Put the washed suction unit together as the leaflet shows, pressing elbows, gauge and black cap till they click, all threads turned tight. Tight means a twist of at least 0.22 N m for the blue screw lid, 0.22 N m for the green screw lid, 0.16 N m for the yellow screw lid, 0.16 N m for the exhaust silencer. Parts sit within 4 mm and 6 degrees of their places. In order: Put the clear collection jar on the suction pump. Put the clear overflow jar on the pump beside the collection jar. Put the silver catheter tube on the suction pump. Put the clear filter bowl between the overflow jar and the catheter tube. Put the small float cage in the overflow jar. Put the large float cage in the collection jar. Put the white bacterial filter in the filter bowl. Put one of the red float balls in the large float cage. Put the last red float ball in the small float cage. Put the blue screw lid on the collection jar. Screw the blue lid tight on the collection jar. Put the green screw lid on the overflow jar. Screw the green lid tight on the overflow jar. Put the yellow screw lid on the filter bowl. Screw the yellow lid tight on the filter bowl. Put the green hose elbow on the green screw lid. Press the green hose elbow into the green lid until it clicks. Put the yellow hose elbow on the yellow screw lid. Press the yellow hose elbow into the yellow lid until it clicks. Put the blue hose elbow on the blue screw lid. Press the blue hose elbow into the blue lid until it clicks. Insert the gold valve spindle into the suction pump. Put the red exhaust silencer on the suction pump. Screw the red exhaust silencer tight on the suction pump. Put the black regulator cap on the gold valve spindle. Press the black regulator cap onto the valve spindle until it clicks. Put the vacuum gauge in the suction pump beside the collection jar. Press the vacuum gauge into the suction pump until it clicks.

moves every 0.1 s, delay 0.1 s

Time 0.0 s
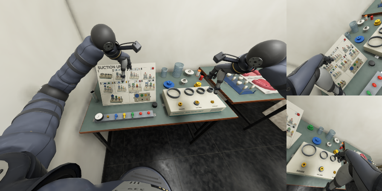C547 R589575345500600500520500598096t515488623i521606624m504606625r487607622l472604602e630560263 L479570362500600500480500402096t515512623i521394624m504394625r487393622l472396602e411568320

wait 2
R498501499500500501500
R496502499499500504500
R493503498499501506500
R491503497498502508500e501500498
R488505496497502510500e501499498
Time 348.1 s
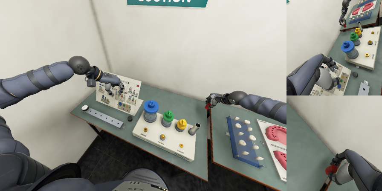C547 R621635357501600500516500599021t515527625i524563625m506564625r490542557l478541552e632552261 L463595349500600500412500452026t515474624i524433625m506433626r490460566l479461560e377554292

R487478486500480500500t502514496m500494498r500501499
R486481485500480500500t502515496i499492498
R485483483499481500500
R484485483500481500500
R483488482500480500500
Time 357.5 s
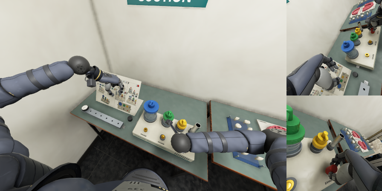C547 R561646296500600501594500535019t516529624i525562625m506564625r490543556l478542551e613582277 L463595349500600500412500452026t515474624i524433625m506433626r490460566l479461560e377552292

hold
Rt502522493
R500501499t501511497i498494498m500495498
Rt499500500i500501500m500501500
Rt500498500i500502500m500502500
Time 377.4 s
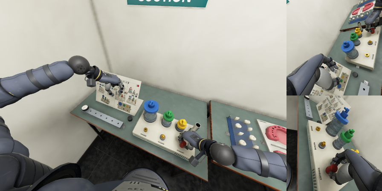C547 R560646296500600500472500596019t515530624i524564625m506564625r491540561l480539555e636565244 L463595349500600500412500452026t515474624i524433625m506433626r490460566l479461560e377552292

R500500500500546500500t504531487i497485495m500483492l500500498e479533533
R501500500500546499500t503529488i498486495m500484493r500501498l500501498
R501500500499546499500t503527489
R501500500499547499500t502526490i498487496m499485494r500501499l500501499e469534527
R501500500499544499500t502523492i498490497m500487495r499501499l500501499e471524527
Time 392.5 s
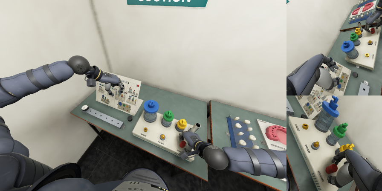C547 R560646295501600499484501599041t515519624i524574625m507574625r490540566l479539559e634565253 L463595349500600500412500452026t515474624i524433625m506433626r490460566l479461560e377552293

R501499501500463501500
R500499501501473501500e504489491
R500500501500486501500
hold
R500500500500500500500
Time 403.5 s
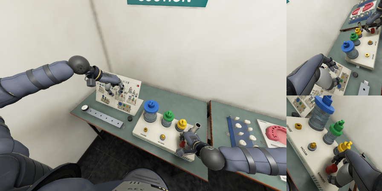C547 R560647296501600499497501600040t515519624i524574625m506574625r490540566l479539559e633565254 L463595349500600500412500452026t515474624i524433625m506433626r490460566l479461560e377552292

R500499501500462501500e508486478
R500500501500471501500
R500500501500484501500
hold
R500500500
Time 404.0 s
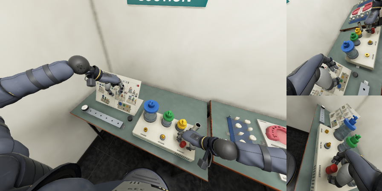C547 R560646296500600500441500580040t515519624i524574625m506574625r490540566l479539559e637558244 L463595349500600500412500452026t515474624i524433625m506433626r490460566l479461560e377552292

R500500500500500500500
hold
Rt500505500i500496500m500495500
hold
Ri500496500m500495500
Rt500504500i500496500m500495500
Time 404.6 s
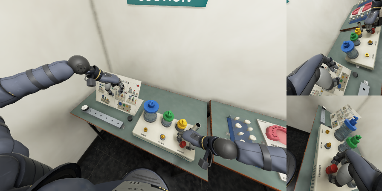C547 R560646296500600500440500580033t515523624i524571625m506570625r490540566l479539559e637558244 L463595349500600500412500452026t515474624i524433625m506433626r490460566l479461560e377552292

Ri500496500m500495500
Rt500503500i500496500m500495500
Rt500504500i500496500m500501500
Rt500504500i500496500
Rt500499500i500501500m500499499
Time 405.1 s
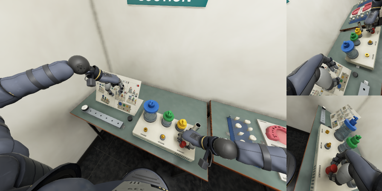C547 R560646296500600500440500580024t515527624i524565625m506566626r490540566l479539559e637558244 L463595349500600500412500452026t515474624i524433625m506433626r490460566l479461560e377552292

Rt501511497i499495499m500492498r500500499l500500499
Rt502520494i498490497m500488496r500500497l500500497
Rt502521493i498489496l501500497
R500500500500503500500t502521493i499489496m499489496r500500497
R501500500500514500500t502522493m499488496r500500497l501501498
R501500500500526500500l500500498
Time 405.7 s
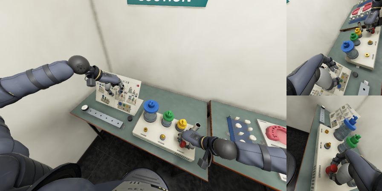C547 R560646296500600500443500582020t515529624i524564625m506564625r490540562l479539556e637558244 L463595349500600500412500452026t515474624i524433625m506433626r490460566l479461560e377552292

R500500500500536500500t502523492r500500497l500500498
R500500500500543500500t503525491i498487496m500486494l500500498
R501500500500546500500t503526490r500501497l500501498
R501500500500546499500t503529488i497485495m499485493l500501498e480532533
R501500500500546499500t504529488i497486495m499484493r500501498l500501498
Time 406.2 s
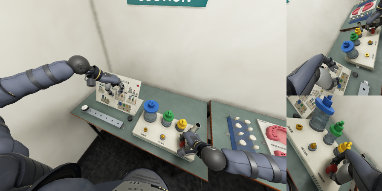C547 R560646296499600500512500599019t513530624i525563625m507565625r490541558l479540553e633572249 L463595349500600500412500452026t515474624i524433625m506433626r490460566l479461560e377552292

R502500500500547499500t507529489
R502500500499547499500t510529489r499501499l500501499e469534528
R502500499499545499500e470526527
R502500498499539499500t515529488i497489496m498482492r500501499e475499538
R503500497499531499500e482478543
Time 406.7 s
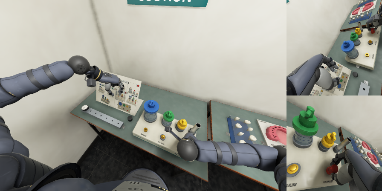C547 R560647296499600501582501558017t506531623i525560624m508567626r490542557l478542551e619589264 L463595349500600500412500452026t515474624i524433625m506433626r490460566l479461560e377552292

R504500497499518499500t519528489m497479491r500501499e490480527
hold
Rt522528489
hold
Rt522529488i496488496m499482492
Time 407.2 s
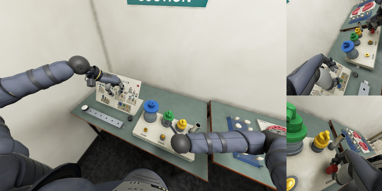C547 R560647296500600501592500540016t506531623i525560624m506565626r490543556l478542551e614583276 L463595349500600500412500452026t515474624i524433625m506433626r490460566l479461560e377552292

hold
Rt517521493i497491497m500487495
R503499498t505506499i499497499m500496499
R503498498t500499500i500501500m500501500
Rt500498500i500502500m500502500
R501499499t500497500i500502500m500504500
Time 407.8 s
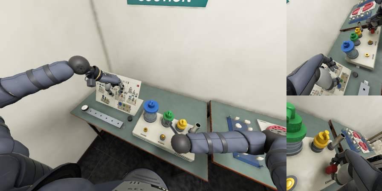C547 R560646296500600500592500540019t507530623i526563625m506566626r490543556l478542551e614583276 L463595349500600500412500452026t515474624i524433625m506433626r490460566l479461560e377552292

Rt500496500i500503500m500505500r500500501
Rt504490501i500510500m500508500r500499502l500500503
Rt506492501i498510500m500505500r500498506l501498505
Rt506495501i498506500r500499504l500499503
Rt504499500l501498505
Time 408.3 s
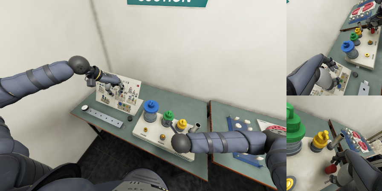C547 R560646296500600500592500539038t510521624i526573625m506574626r490542559l478541554e614583276 L463595349500600500412500452026t515474624i524433625m506433626r490460566l479461560e377552292

Rt503500500i499500500r500498503
R500498500t502500500r500498504 L501502500500501500500t500506500i500495500m500494500
R500490500l500500502e500489507 L503512500500505500500t500513500i500487500m500487500
R500483500r500500502e500479512 L505524501500511500500
R500479500r500501501e500476513 L508536502500517500500
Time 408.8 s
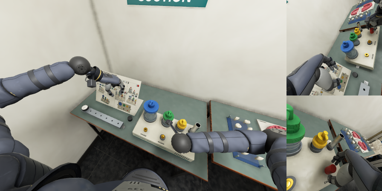C547 R560644296500600500592500539040t515520624i524574625m506574626r490539564l479539559e614581277 L464597349500600500411500455037t515479624i524427625m506427626r490460566l479461560e377553293

R502477502500499500500r500501501e501476509 L510545502500523500500
R506472508500495500500e507472503 L511550501500527500500
R510466515499490500500e513460499 L512552502500530500500
R515463521499486500500e517452492 L512553501500531500500
R518461526500484500500e523454481 L511553502500532500500
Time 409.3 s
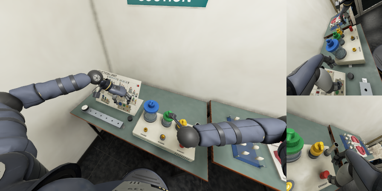C547 R563630299500600500589500546040t515519624i524574625m506574626r490540566l478539560e617565281 L469621350500600500400500496051t515487624i524420625m506420626r490460566l479461560e385562302

R519461528500482500500e524462473 L510553501501531500500
R519461528500482500500e522470469 L509552501501530500500
R520462529501482500500e521475466 L507548501501527500500
R520463529501482500500e517481467 L505542501501522500500
R519466528500484499500e512489474 L503533500501516500500
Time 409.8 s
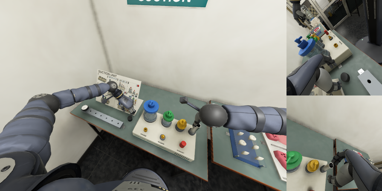C547 R573609314500600500570500572040t515519624i524574625m506574626r490540566l478539560e629545266 L474649351500600499413500550052t515487624i524420625m506420626r490460566l479461560e403576313

R516470524500487500500 L501522500500510500500
R512477518500491500500 L500510501
R508485512500494500500
R504492506
hold
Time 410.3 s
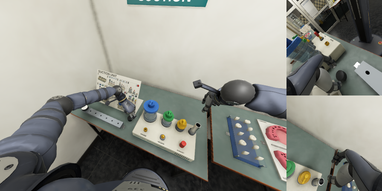C547 R581595325500600499553501585040t515519624i524574625m506574626r490540566l478539560e633541257 L475659351500600500423500563052t515487624i524420625m506420626r490460566l479461560e410582315

hold
L500501500
L500509499
L500518499
L500521500
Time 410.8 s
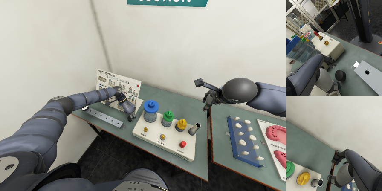C547 R581594326500600500553500585040t515519624i524574625m506574626r490540566l478539560e633541256 L475662351500600499422500563052t515487624i524420625m506420626r490460566l479461560e411582315

L500517501
L500510500
L500503500
hold
hold
Lt500495500i500504500m500505500
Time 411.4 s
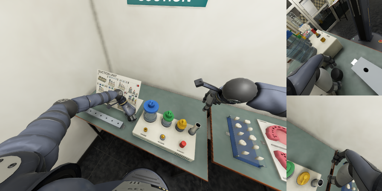C547 R581594326500600500553500585040t515519624i524574625m506574626r490540566l478539560e633541256 L475668351500600500422500563052t515487624i524420625m506420626r490460566l479461560e414586315

Lt500494500i500505500
Li500505500m500505500
Lt500496500i500505500m500506500
Lt500497500i500505500m500505500
Lt500497500i500505500m500506500
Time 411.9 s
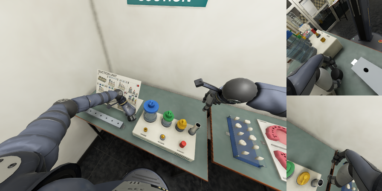C547 R581594326500600500553500585040t515519624i524574625m506574626r490540566l478539560e633541256 L475668351500600500423500563038t515480624i524427625m506428626r490460566l479461560e414586315

Lt500497500i500505500m500506500
Lt499500500i500505500m500501499
Lt499501500i500505500m500500499
Li500502500
Lt501494499m500504499
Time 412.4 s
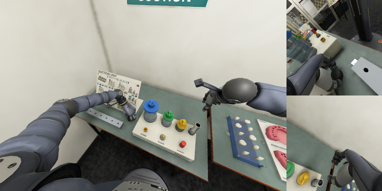C547 R581594326500600500553500585040t515519624i524574625m506574626r490540566l478539560e633541256 L475668351500600500422500563034t515481624i524433626m506431625r490460566l479461560e414586315

Lt501489498i499502499m500506499r500500497l500500497
L500499500t501493499i499501499m500504499
L500493500t501493499i499502499r500500497
L500485500t501493499i500503499m500504499r500500497l500500498
L500476500501498500500t500492499l501499498
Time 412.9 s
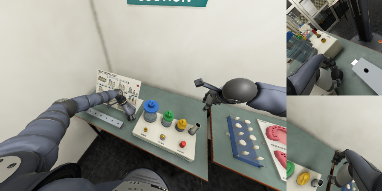C547 R581594326500600500553500585040t515519624i524574625m506574626r490540566l478539560e633541256 L475667351500600500423500563032t515479624i523433625m506432625r490460563l479461557e413586315

L500467500500495500500m500505499r500500497l501499498e483482499
L500457499500491500500t500491499r500500497l501499498e479477498
L500449499500489500500l500500498e477475496
L502447498500488500500i499504499m500505498r500499498l500500498e478476495
L504450497499488500500t500491498m500506498r500499498l500500498e481479494
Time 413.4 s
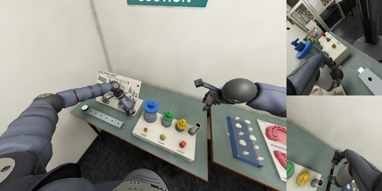C547 R581595326500600500553500585040t515519624i524574625m506574626r490540566l478539560e633541256 L475644351500600501414499552031t515479624i524433625m506432626r490460559l479460553e404576314

R500500500 L506455496499489500500l500499498e485481495
L508459494500489500500t501490498r499499499e488482496
L513462491500489500500e490484496
L517465487500489500500r499499499e494487498
L522471484499489500500t500489498r500498499e497489500
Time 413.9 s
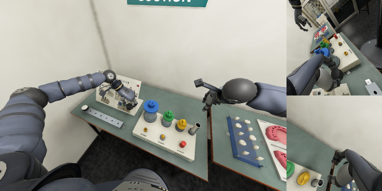C547 R581595326500600500553500585040t515519624i524574625m506574626r490540566l478539560e633541256 L480621347500600500405499532031t516479624i524433625m506432625r490459557l478459551e396566311

L525478482499489499500m500506498e500490502
L529486480500489499500i499505499
L532492477500489500500
L536498474500488500500
L539504471500487500500
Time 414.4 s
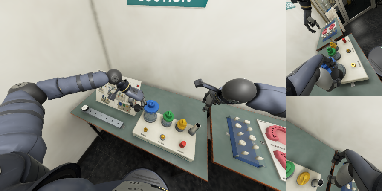C547 R581595326500600500553500585040t515519624i524574625m506574626r490540566l478539560e633541256 L495613336500600500401500512031t515479624i523433625m506432625r490457556l478459551e397561313

L541509470500486500500
L542514469500485500500
L542517469500485499500
L541520470500486499500
L539524472500487500500e542525512
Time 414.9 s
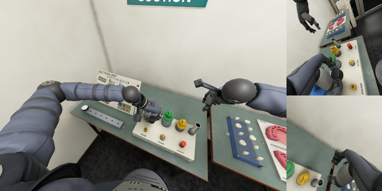C547 R581595326500600500553500585040t515519624i524574625m506574626r490540566l478539560e633541256 L517620319500600500401500487031t515478624i523433625m506432625r490457556l478459551e411565321

L535526475500488500500
L528528481500489499500
L519528486500491499500
L510525492500494500500
L505520496500496500500
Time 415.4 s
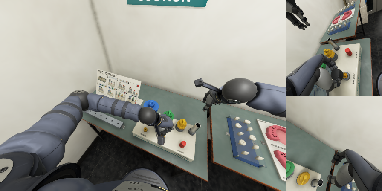C547 R581595326500600500553500585040t515519624i524574625m506574626r490540566l478539560e633541256 L532634308500600500405500468031t515478624i523433625m506432625r490457556l478459551e430580323

L501512499
L500504499501499500500
hold
hold
hold
